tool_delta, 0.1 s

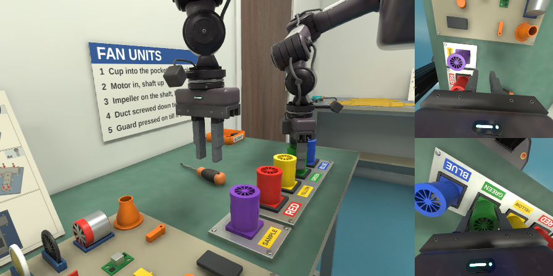R 230 235 619, 0 100 0, -5 0 -100, 51. L -3 145 437, 0 100 0, -81 0 58, 26. Base. Camera 281, -1 25 97, 100 4 0

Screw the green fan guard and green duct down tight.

R501501499500501502515 L500500500 B500500500
